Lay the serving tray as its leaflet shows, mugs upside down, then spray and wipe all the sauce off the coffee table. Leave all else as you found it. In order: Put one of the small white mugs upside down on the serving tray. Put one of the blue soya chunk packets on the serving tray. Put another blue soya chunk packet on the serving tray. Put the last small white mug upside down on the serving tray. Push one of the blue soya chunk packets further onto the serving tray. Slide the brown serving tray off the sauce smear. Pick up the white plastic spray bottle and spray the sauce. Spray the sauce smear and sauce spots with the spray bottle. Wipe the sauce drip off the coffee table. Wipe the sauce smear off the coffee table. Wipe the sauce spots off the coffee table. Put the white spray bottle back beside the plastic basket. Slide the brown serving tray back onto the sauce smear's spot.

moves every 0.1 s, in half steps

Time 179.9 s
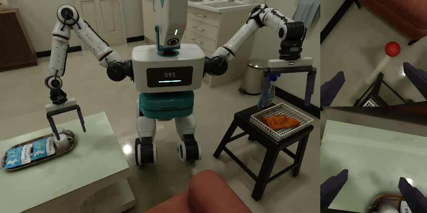C536 R388664421514595473412499453110e399540481 L620608400508594467405517524128e620546498

hold
hold
hold
hold
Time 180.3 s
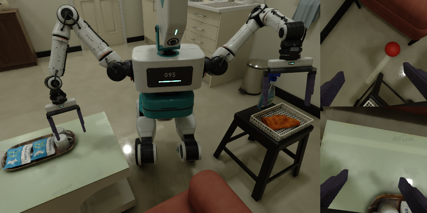C536 R388664421514595473412499453110e399540481 L620608400508594467405517524128e620546498

hold
hold
hold
hold
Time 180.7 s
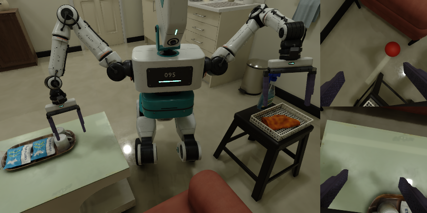C536 R388664421514595473412499453110e399540481 L620608400508594467405517524128e620546498

done
